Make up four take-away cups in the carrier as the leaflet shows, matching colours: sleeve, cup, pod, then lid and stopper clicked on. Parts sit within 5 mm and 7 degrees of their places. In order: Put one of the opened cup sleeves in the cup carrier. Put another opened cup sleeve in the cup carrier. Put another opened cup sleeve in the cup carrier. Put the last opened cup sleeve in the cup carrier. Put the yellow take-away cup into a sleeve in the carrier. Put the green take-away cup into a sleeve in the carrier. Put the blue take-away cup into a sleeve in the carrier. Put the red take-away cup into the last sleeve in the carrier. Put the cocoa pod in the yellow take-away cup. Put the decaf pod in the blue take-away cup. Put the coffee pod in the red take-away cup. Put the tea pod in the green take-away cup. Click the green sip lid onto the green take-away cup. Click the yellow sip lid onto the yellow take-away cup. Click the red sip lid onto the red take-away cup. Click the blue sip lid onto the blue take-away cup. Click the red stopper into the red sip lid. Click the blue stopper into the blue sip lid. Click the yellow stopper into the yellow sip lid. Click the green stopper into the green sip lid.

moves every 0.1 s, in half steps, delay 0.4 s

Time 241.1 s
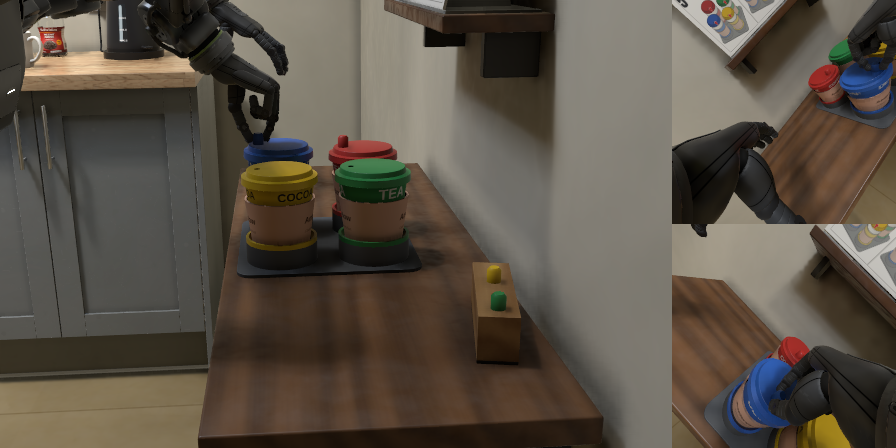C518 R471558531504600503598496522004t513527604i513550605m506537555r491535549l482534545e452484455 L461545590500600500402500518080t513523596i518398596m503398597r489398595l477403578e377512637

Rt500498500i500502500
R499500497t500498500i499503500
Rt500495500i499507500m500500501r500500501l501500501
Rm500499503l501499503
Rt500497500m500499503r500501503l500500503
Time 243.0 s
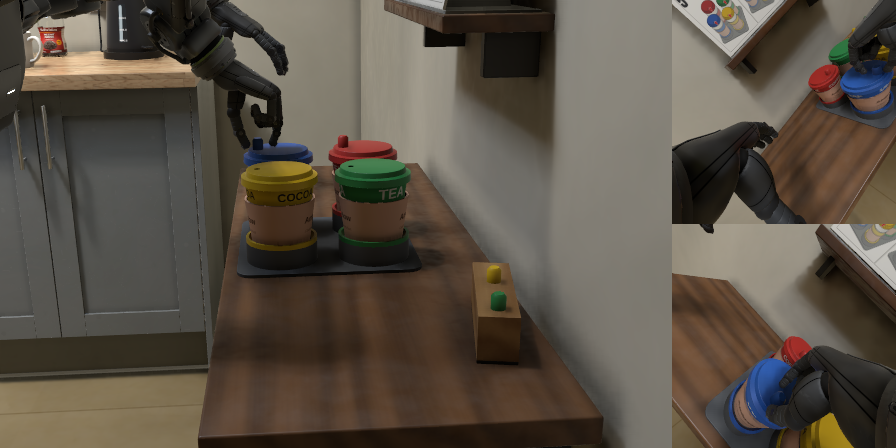C518 R472560531504600503597496524015t513520605i512558606m505537562r491535554l481534549e453484455 L461545590500600500402500518080t513523596i518398596m503398597r489398595l477403578e377512637

R564484419t500498500i500501500
R576496405500506500500
R583504398498506499500
R585510394498508499500e486516423
R585512394e485518429
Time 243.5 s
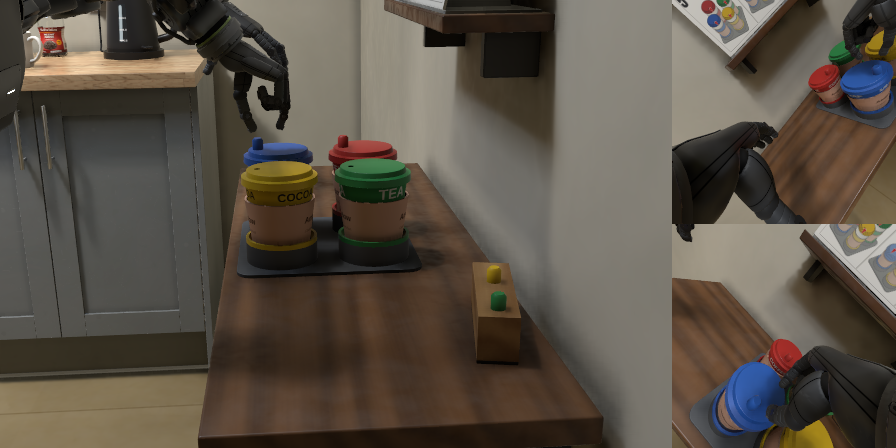C518 R476553526504600503597496523015t513520605i512558606m505537562r491534555l481534549e451481448 L461545590500600500402500518080t513523596i518398596m503398597r489398595l477403578e377512637

R582514395499508497500
R584518396499508497500
R585522394499508497500
R584526396498508499500
R583528398498508499500
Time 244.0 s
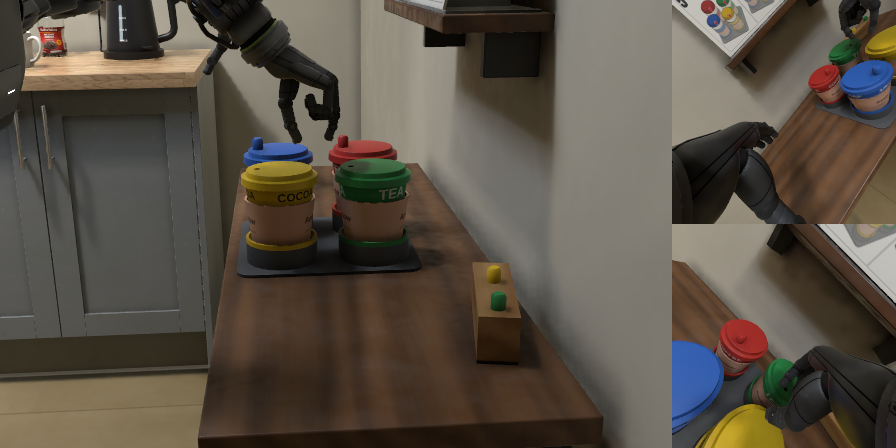C518 R493554505504600502598496519017t513519605i513559606m505537562r491534555l481534549e448484431 L461545590500600500402500518080t513523596i518398596m503398597r489398595l477403578e377512637

R585532399499508497500e497550464
R585534399499508497500
R585536399
R584538400499506497500
R582536404499506497500
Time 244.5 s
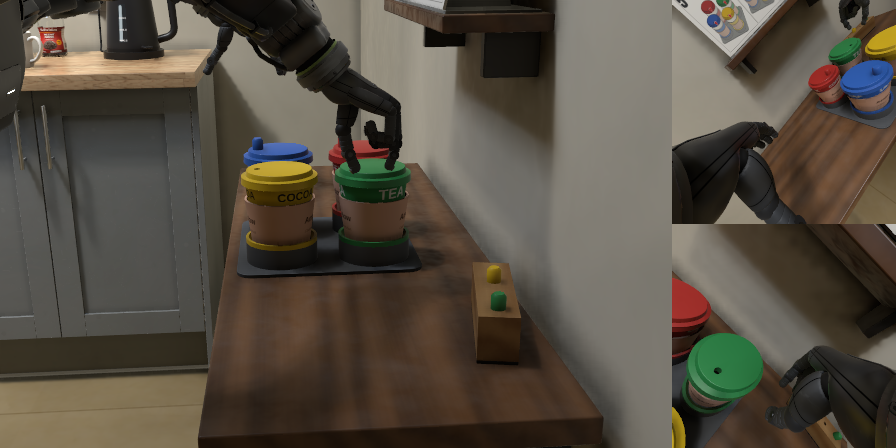C518 R511559483504600501599496514017t513519605i513559606m505537562r491534555l481534549e446490420 L461545590500600500402500518080t513523596i518398596m503398597r489398595l477403578e376512637

R576534410
R565528422499504497500
R550520439
R533512461
R515506481501502498500
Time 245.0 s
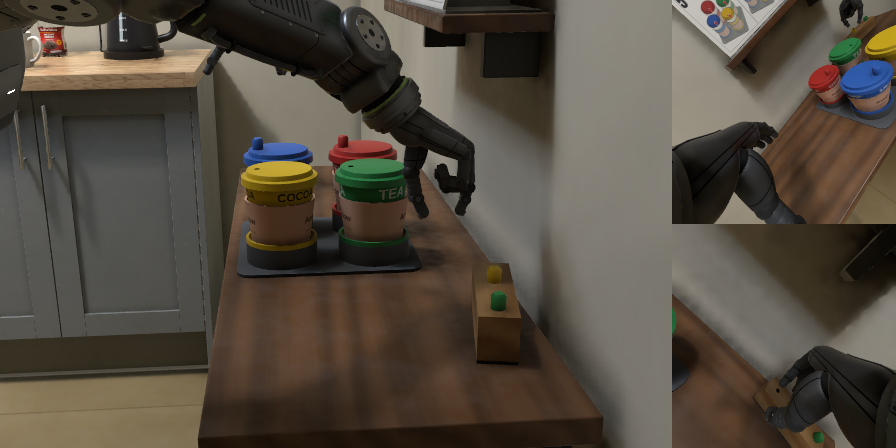C518 R529567462505600501599495510017t513519605i513559606m505537562r491534555l481534549e446500416 L461545590500600500402500518080t513523596i518398596m503398597r489398595l477403578e376512637

hold
hold
hold
hold
hold
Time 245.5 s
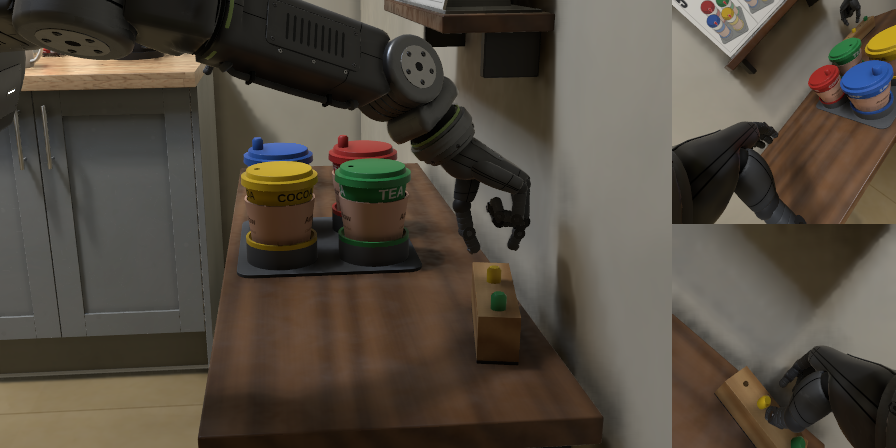C518 R540571450505600501600495508017t513519605i513559606m505537562r491534555l481534549e448506418 L461545590500600500402500518080t513523596i518398596m503398597r489398595l477403578e376512637

R499498502
hold
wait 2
R496514500499500502500
R496530500
R497538501
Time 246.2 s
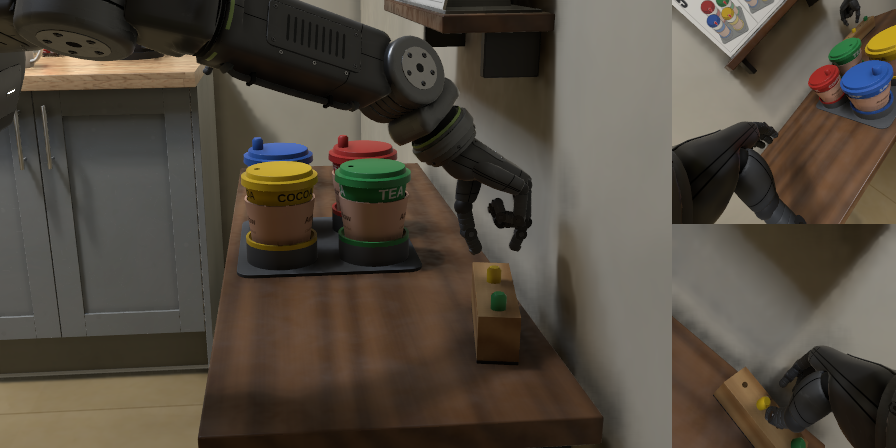C518 R540571450506600501600494507017t513519605i513559606m505537562r491534555l481534549e448507418 L461545590500600500402500518080t513523596i518398596m503398597r489398595l477403578e376512637

R497536501
R497524501
hold
hold
Rt500503500i500495500l501499502
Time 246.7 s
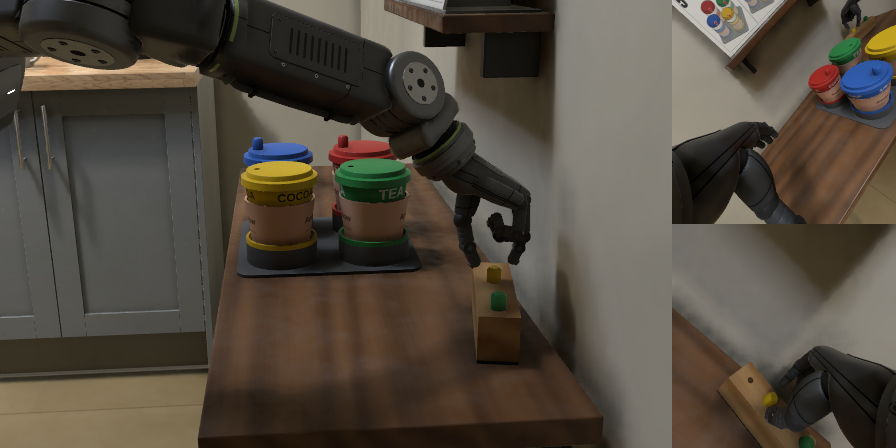C518 R540576450505600500600495507017t513519605i513559606m505537562r491534555l481534549e449508419 L461545590500600500402500518080t513523596i518398596m503398597r489398595l477403578e376512637

Rt500506500i500493500
Ri500493500l501499501
Rt500505500i501492500
Rt500504500i501493500
Rt500504500i501492500
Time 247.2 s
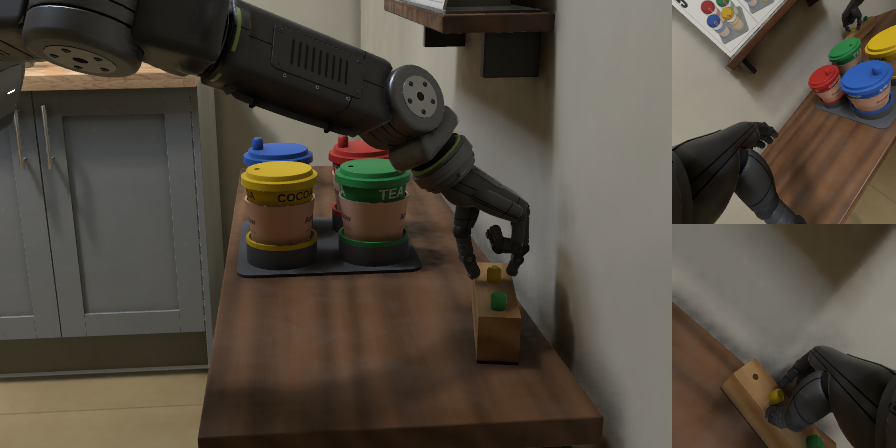C518 R540578450505600500600495507015t513520605i513558606m505537562r491534555l482534550e450510419 L461545590500600500402500518080t513523596i518398596m503398597r489398595l477403578e376512637

Ri500497499
Rt500504499i501492497
Rt501509497i502488495m500500498r500500498l500500498
Rt501512496i503485495m500500497
Rt501513496r500500498
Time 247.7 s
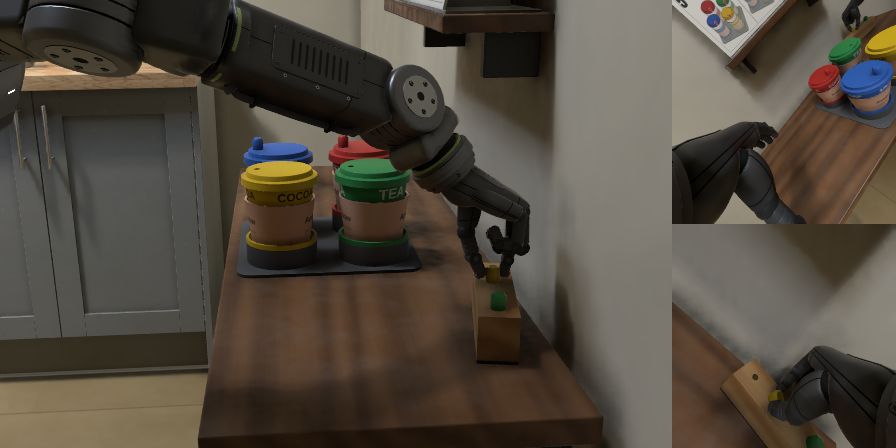C518 R540578450505600500600495507005t513526605i513550607m505537562r491534555l482533550e450510419 L461545590500600500402500518080t513523596i518398596m503398597r489398595l477403578e376512637

Ri502487495m500500497r500500498l501500498
Rr500500498
Rt502512496m500500497r500500498l501500498
hold
Rm500500497r500500498l500500498
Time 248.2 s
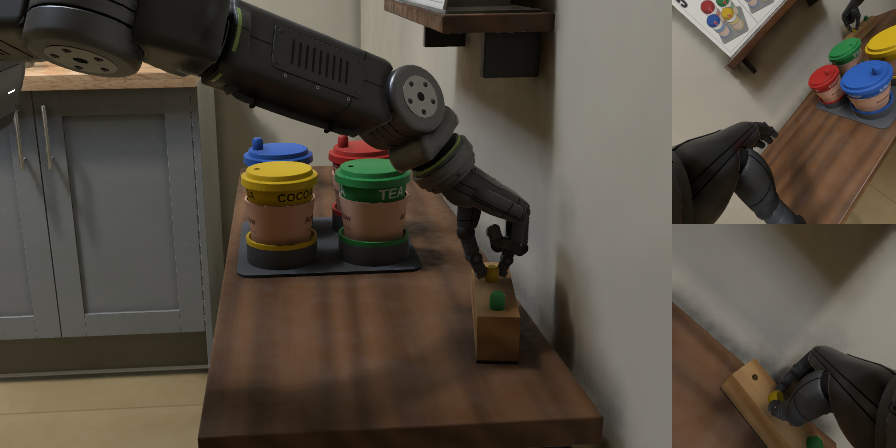C518 R540578450505600500600495507004t512526604i515548606m505537559r492534553l482533548e450510419 L461545590500600500402500518080t513523596i518398596m503398597r489398595l477403578e376512637

hold
R497492501
R497482501m500500498r500501498l500501498
R498464499
R497444498
